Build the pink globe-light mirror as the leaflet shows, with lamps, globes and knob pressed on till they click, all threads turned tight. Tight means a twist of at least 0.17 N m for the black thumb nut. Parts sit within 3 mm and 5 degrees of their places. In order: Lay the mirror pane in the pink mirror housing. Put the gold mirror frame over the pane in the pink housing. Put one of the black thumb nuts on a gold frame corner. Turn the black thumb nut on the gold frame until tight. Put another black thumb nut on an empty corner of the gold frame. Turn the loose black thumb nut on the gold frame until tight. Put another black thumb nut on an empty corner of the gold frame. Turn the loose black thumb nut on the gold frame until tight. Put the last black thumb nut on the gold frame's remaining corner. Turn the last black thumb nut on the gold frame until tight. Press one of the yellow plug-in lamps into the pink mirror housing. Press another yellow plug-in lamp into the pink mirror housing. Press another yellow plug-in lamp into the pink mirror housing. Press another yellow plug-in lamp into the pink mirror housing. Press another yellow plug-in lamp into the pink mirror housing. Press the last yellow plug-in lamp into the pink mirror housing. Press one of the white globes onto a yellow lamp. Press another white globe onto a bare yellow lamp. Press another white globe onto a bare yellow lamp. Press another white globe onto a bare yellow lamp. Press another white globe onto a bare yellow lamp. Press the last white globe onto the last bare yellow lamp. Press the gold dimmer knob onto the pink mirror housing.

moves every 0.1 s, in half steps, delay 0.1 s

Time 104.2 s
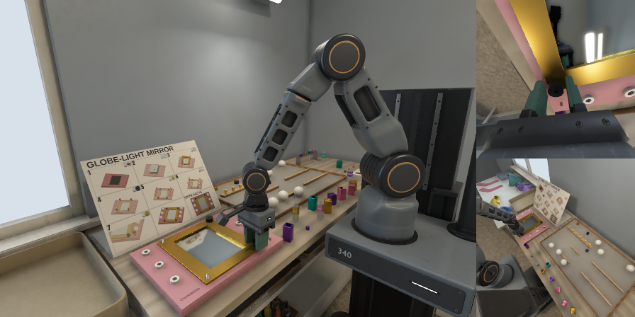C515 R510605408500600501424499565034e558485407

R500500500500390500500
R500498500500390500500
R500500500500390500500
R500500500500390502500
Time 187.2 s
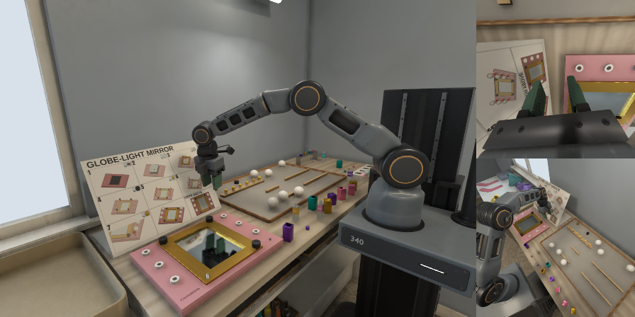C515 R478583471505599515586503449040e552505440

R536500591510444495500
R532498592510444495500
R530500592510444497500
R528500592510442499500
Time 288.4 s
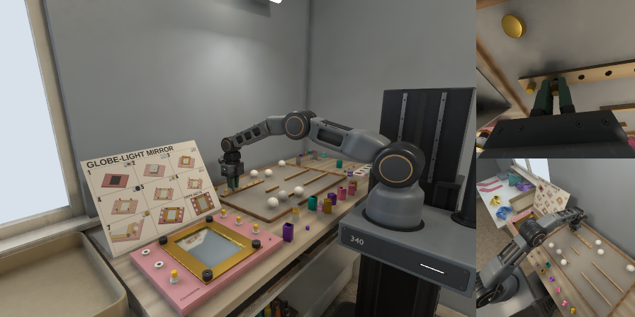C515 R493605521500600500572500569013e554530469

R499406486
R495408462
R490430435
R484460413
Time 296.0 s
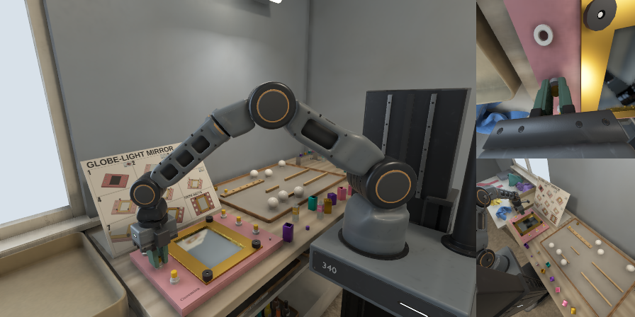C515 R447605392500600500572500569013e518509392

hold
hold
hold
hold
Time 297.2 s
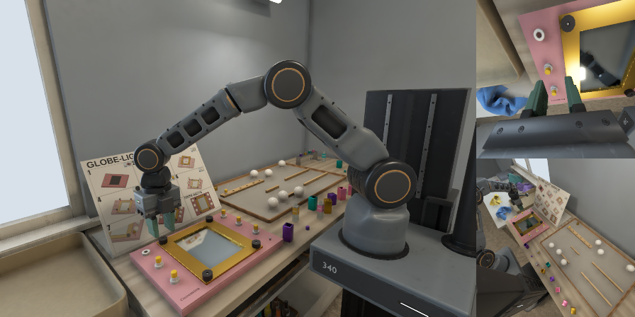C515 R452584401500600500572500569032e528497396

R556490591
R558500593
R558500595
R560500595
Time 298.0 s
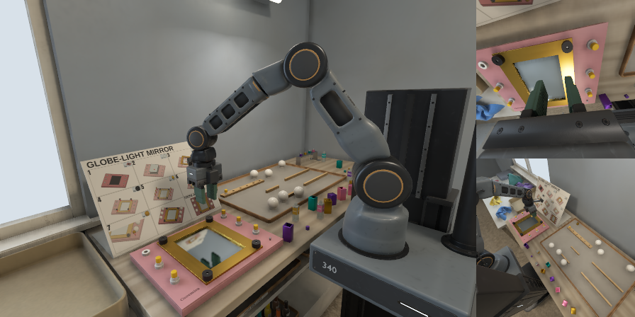C515 R475583437500600500572500569032e541488409

R558500595
R558500595
R558500593
R555500596
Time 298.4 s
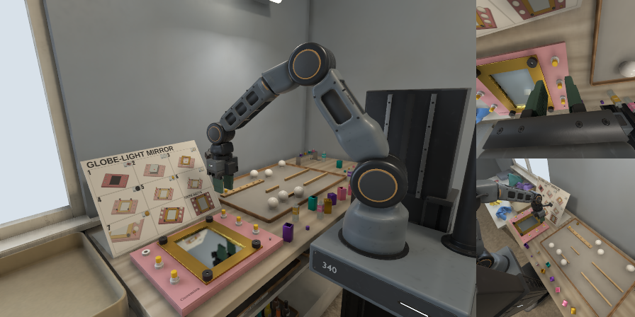C515 R488583457500600500572500569032e546487416

R547500598
R529500604
R509500608
R487504606
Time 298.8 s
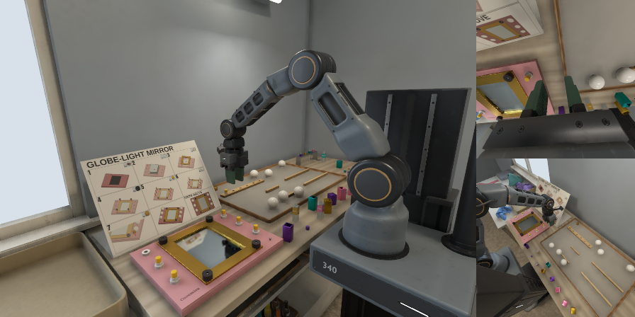C515 R496583480500600500572500569032e548492428

R471510601
R464522593
R465534587502500502500
R469546577
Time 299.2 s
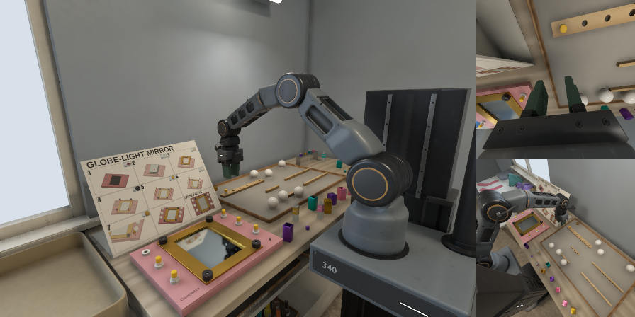C515 R491586498501600499572500569032e543502437

R472552567
R476548550
R483536536
R489518517
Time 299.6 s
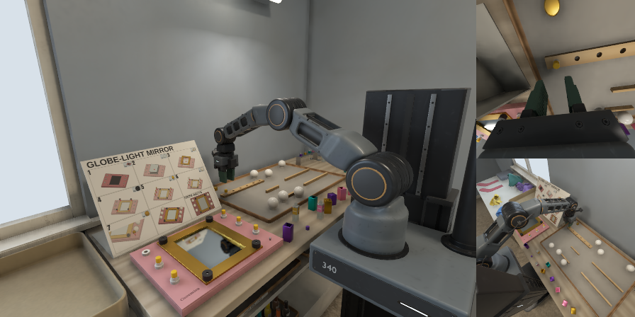C515 R486596512500600500572500569032e537521449

R497506506
R498500500500500500500
hold
hold
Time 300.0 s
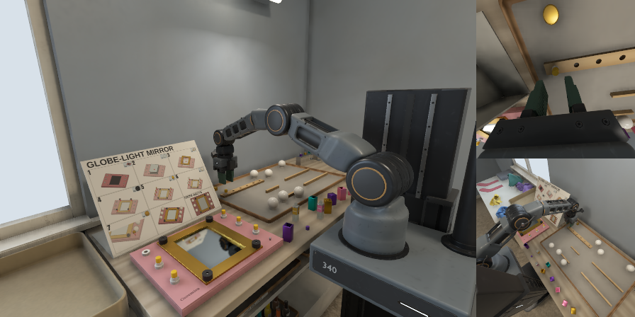C515 R485597513500600500572500569032e536523449

hold
hold
R498520502
R496540504
R496550504
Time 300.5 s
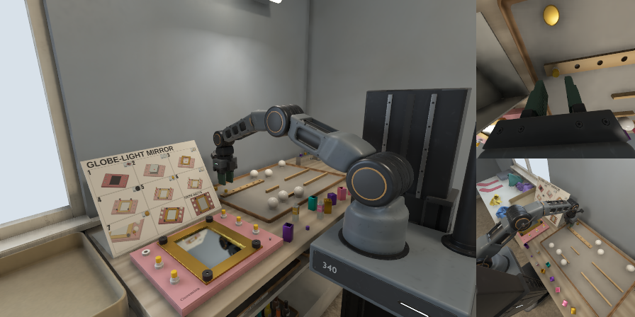C515 R485599513500600500572500569032e536524449

R498542504
R500534502
R500528500
R500518498
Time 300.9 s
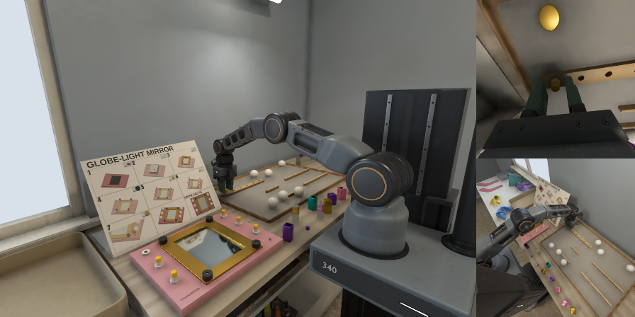C515 R485608514500600500572500569032e535530451

hold
R500500500
hold
R500500500500500500468
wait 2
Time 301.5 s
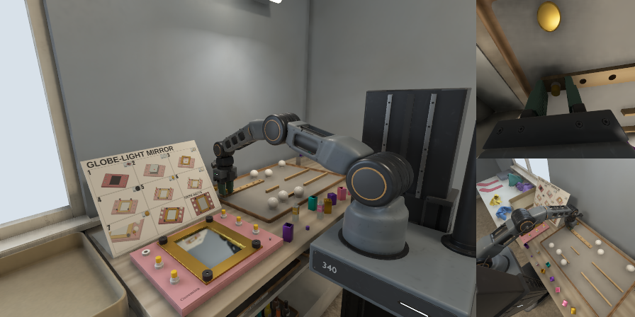C515 R485609513500600500572500569032e535531451

hold
hold
hold
R500494500
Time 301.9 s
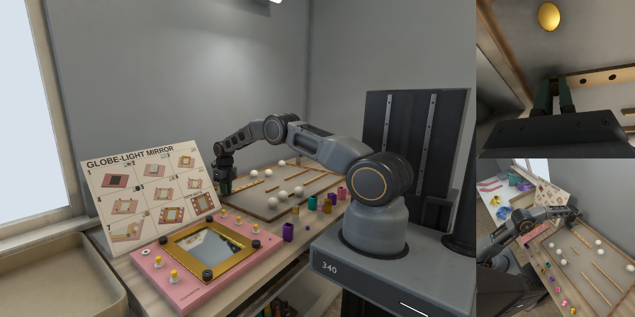C515 R485609513500600500572500569013e535531451

R500472500
R500446500
R502416498
R503400490
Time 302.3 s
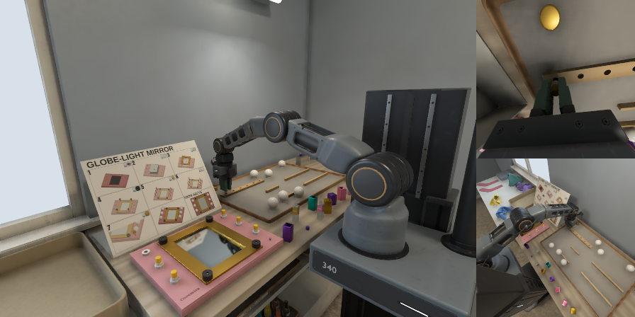C515 R485602513500600500572500569013e536525450

R509404463
R516424432
R524454406
R529480393
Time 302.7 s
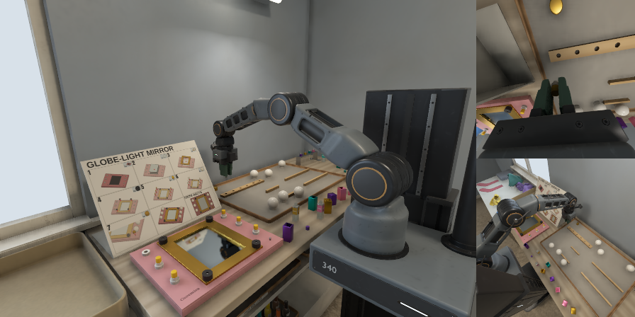C515 R487584504500600501572500569013e541506440

R522496388
R510500385
R490502384
R472502388
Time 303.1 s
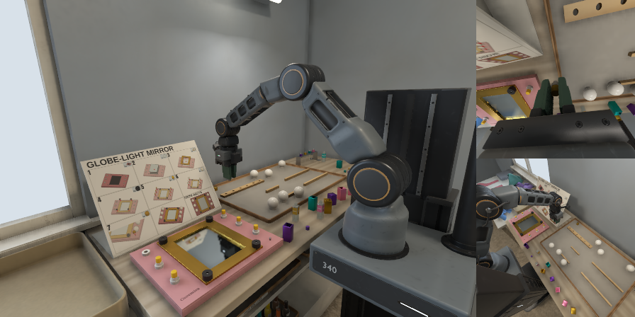C515 R491583480500600501572500569013e545493427

R453500396
R439500403
R432500408
R426500410
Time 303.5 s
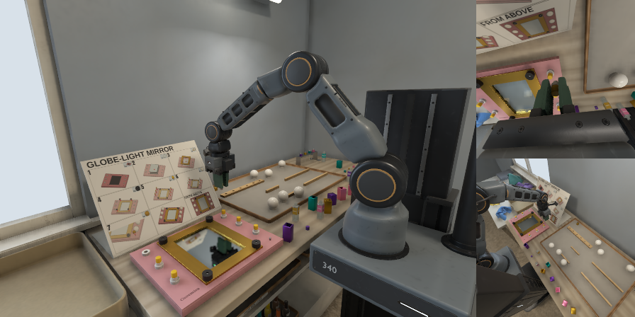C515 R482583462500600501572500569013e543491420

R424500410
R424500410
R426500412
R426502412
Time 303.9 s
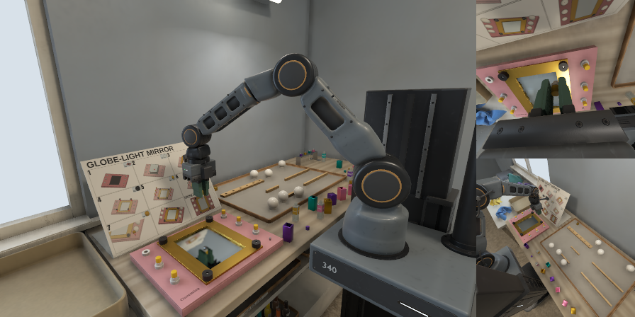C515 R464583441500600500572500569013e533495411

R426504412
R426508414
R431516418
R435526423
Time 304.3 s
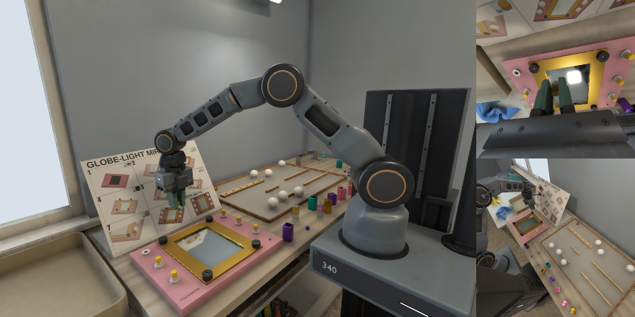C515 R451583425500600501572500569013e526500406

R440538431
R446544436
R457540450
R471530464
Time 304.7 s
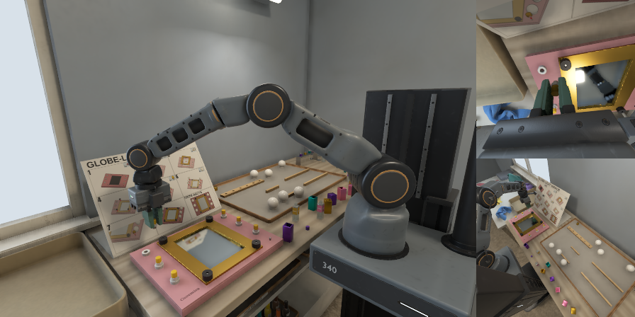C515 R437592409500600500572500569013e515513399

R484516483
hold
R500500500
hold
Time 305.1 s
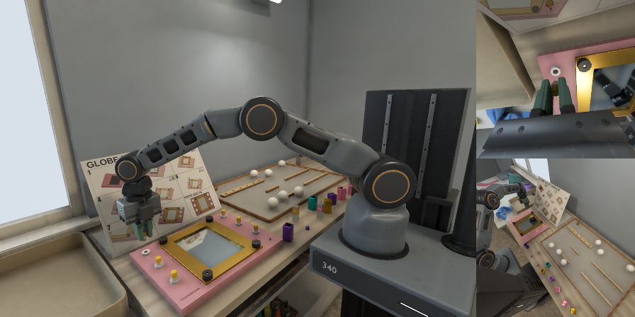C515 R434595405499600500572500569013e513516398

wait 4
R500518500
R500534500
R500540500
R500532500
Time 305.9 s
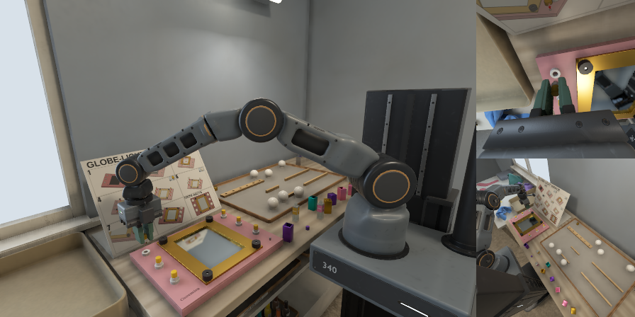C515 R434599405500600500572500569013e512518398

R500524500
R498518500
R500516500
R500516500
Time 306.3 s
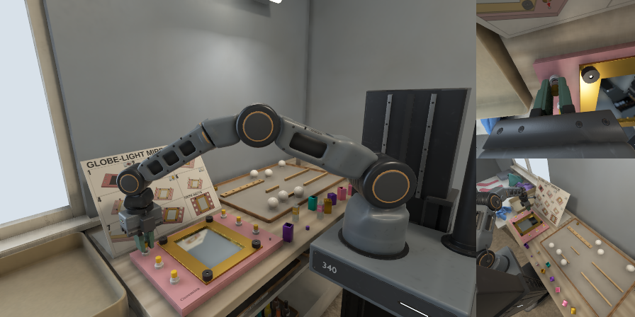C515 R434604405499600500572500569013e511520399

R500516500
R500520500500500498500
R500526500
R500532500
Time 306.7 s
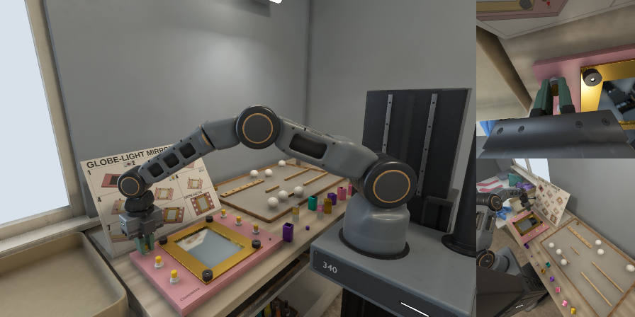C515 R434605405500600500572500569013e511521399

hold
hold
R500522502
R500514500
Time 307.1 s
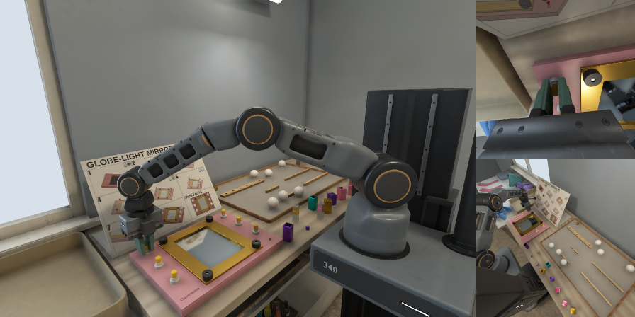C515 R434605405499600500572500569013e510522399

R500504500
R500496500
hold
hold
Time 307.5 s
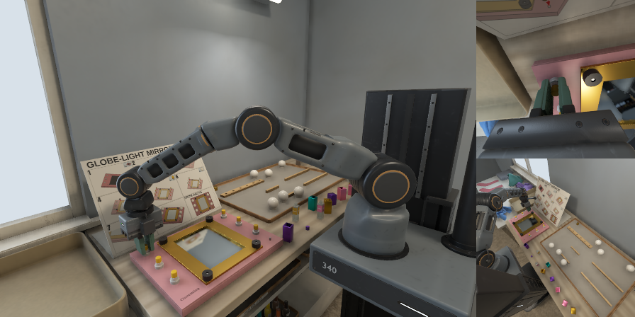C515 R434605405500600500572500569013e511521399

R500494500500500500519
hold
hold
hold
hold
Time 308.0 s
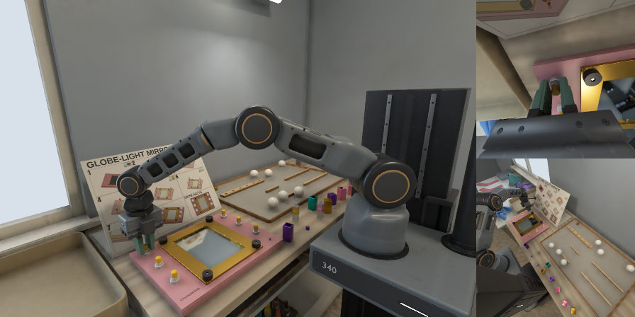C515 R433604405500600500572500569026e511521399

hold
hold
hold
R500474500500500500530
R502444502
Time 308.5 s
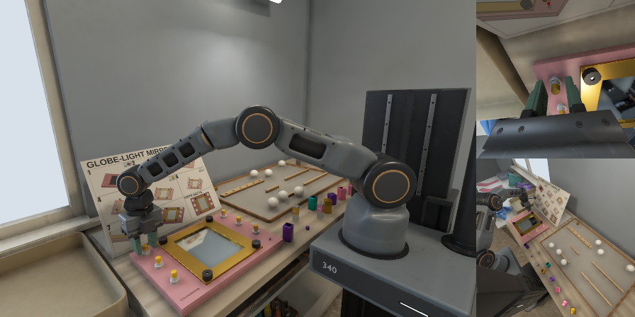C515 R434604405500600500572500569032e511521399

R511414507
R524406518
R549424538
R575452554
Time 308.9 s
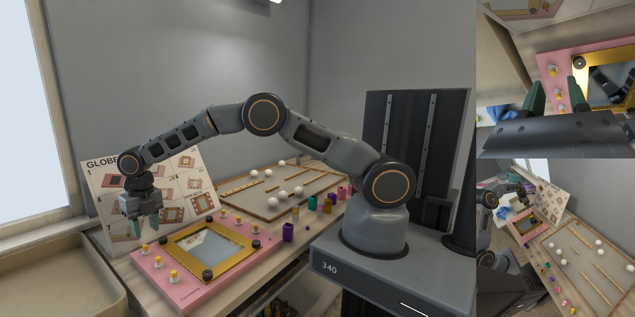C515 R436589407500600500572500569045e516512399

R588478565
R592492568
R594500570
R594500570
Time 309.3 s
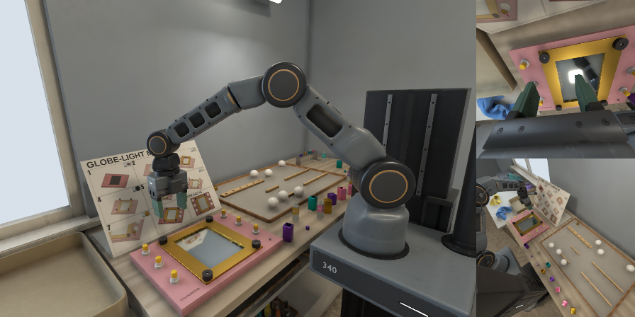C515 R455583421500600500572500569062e531495405

R594500570
R594500570
R594500570
R592500568
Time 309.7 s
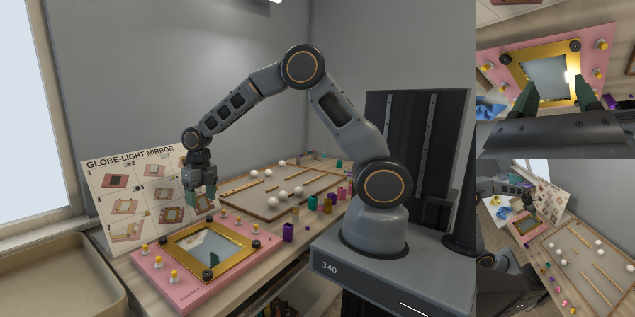C515 R475583435500600500572500569062e543487409

R592502570
R592500570
R594500570
R594500570
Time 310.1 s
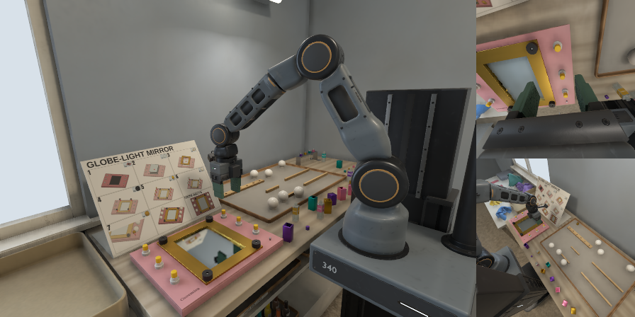C515 R495583449500600500572500569062e554483412

R592504570
R590510568
R586520565
R582532561
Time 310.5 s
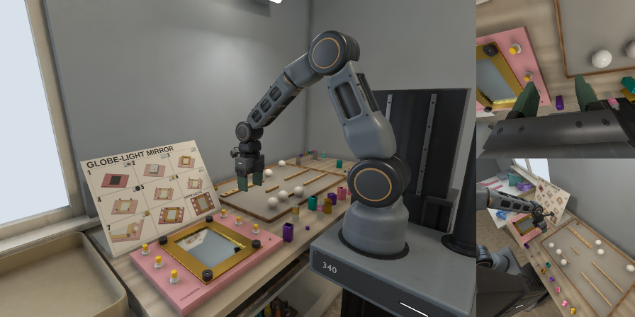C515 R512584462500600500572500569062e560482415

R573544556
R565548551
R552544540502500500500
R537534529
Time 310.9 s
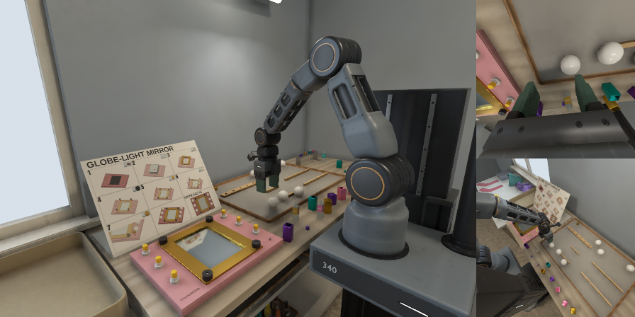C515 R528591473500600499572500569062e562483422

R519520514
hold
hold
hold
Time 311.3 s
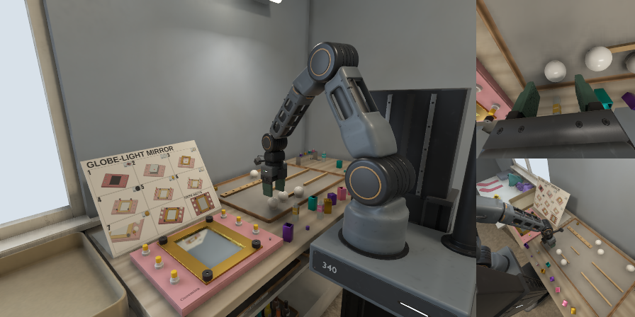C515 R533596477500600500572500569062e562485426

hold
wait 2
R496516504
R495532508
R497536506
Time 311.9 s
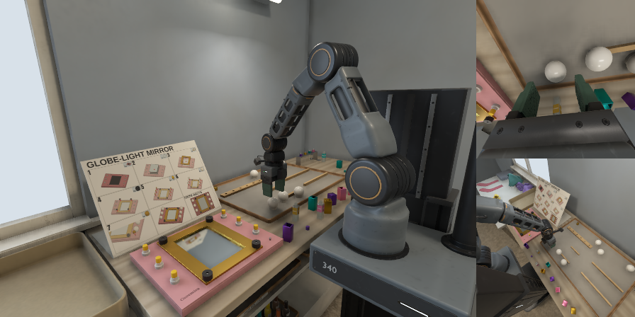C515 R532598477500600500572500569062e561487428

R498532502
R500528500
R498526500
R500526500
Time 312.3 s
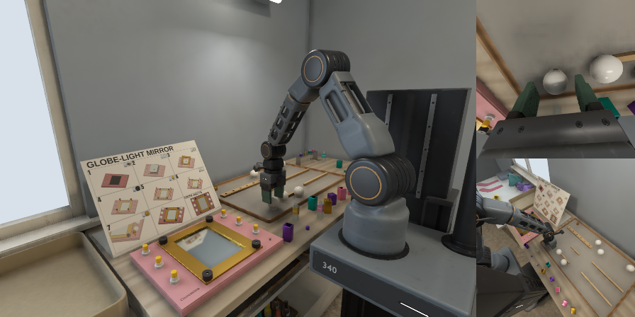C515 R532605478500600500572500569062e559489432

R500522500
R500514500
hold
R500500500
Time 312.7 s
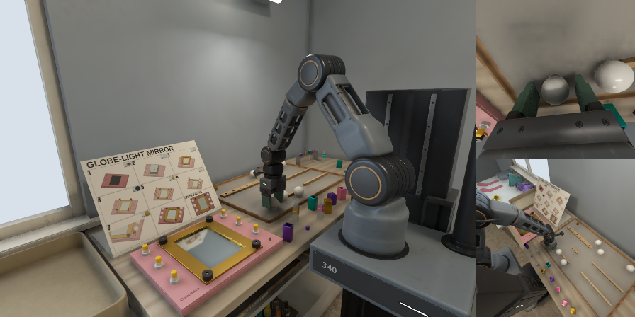C515 R532609478500600500572500569062e558491434

hold
R500500500500500500460
R500500500500500500460
R500500500500500500460
R500500500500500500460
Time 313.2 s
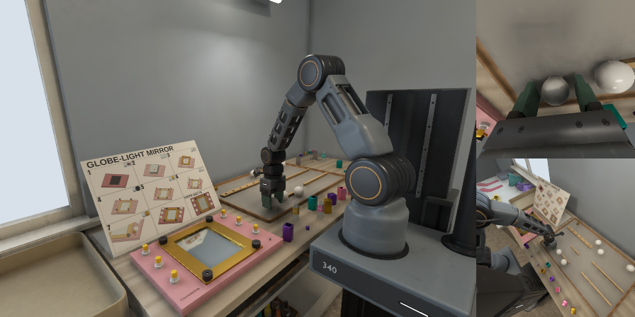C515 R532609478500600500572500569057e558491434

R500500500500500500460
R500500500500500500490
R500494500500500500490
R500472500500500500490
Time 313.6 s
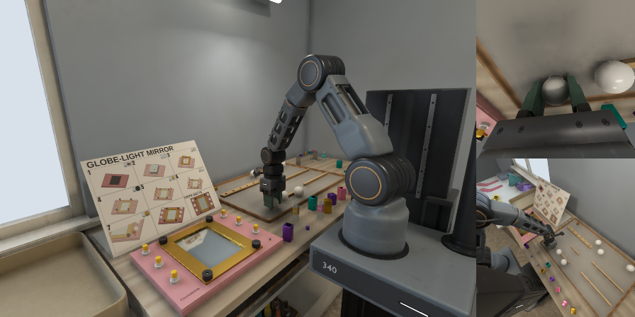C515 R532609478500600500572500569041e558491434

R500444500
R498414496
R491398489
R469406469
